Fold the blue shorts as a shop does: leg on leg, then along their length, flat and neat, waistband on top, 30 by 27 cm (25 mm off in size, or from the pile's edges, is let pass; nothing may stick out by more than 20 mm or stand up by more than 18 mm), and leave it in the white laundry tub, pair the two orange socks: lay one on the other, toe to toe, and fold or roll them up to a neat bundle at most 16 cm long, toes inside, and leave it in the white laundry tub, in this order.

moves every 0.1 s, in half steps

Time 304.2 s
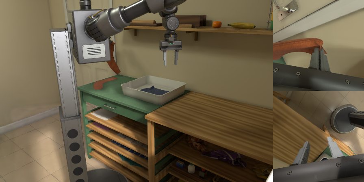C519 R542576568500600500401500488048e536488510 L436582855550533580563423492003e384576742

L494504494
L489508488499500502500
L484510480
L482510479498500503500
L479514477496500502500
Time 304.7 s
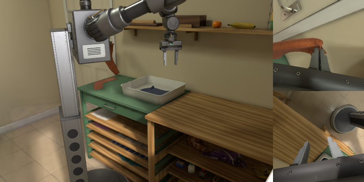C519 R542576568500600500401500488048e536488510 L433584853550534580563423493003e381578739

L478514475496502502500e487514483
L476516473496502502500
L475516472495500504500
L473518471493498503500
L472514469492498502500
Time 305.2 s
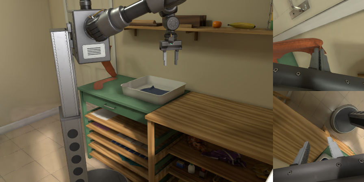C519 R543576568500600500401500488048e536488510 L428588847549538578566425496003e377581734

L471516468492498502500
L471516468491498504500
L471518468491498504500
L471518468491498504500
L471520468492498502500
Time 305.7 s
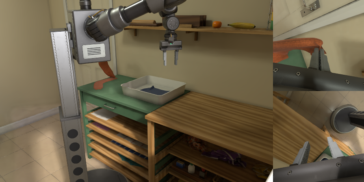C519 R542576568500600500401500488048e536488510 L420592838546546576567426503003e371583729

L472520469492498502500
L472522469490496501500
L473522471489496503500
L476522473492498502500e489510484
L478524475492498502500e492510483
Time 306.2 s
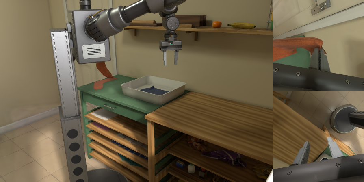C519 R542576568500600500401500488048e536488510 L413597831544552573568428511003e367584724

L478524475492498502500
L479522477492498502500
L480522478494498501500
L484518480494498501500
L486516484494498501500
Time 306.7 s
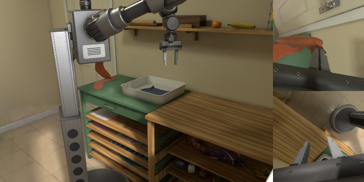C519 R542576568500600500401500488048e536488510 L408603825542557571569429516003e364586720

L490514486494498501500
L492512490
hold
hold
hold
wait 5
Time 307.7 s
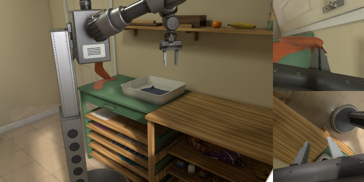C519 R542576568500600500401500488048e536488510 L406605823541559570569430518003e363586719

L508492505
L514484511503502499500
L521480515506502499500
L524478518508502498500
L528474520508504498500
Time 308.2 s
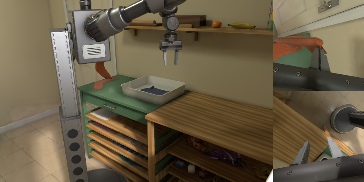C519 R542576568500600500401500488048e536488510 L411601826543556571569429515003e365586721

L528472522508504498500
L529472525508504498500
L532472527508504498500e521496523
L534470528509504496500e525496525
L536472529509504496500
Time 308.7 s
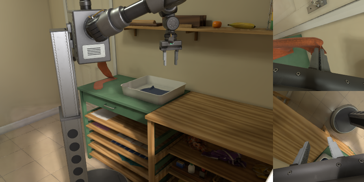C519 R542576568500600500401500488048e535488510 L419594833546550573567426507003e369584726

L535474531511506497500
L535472534511506497500
L535476534509504496500
L535476534509504496500
L536480532509504496500
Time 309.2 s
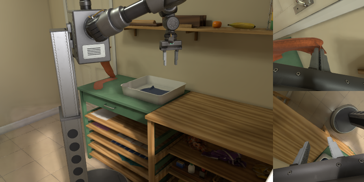C519 R542576568500600500401500488048e535488510 L427588841551542575565424498003e374581733

L534480533509504496500
L532482532509504496500
L531484529509504496500
L530486528508504498500
L528488527507504497500
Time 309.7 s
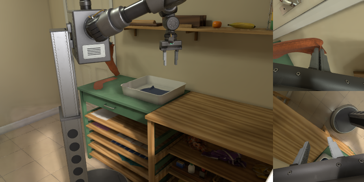C519 R542576568500600500401500488048e535488510 L435585849554535576563423491003e380578738

L523488524506504499500e524490518
L519492519506502499500
L511494512
hold
hold
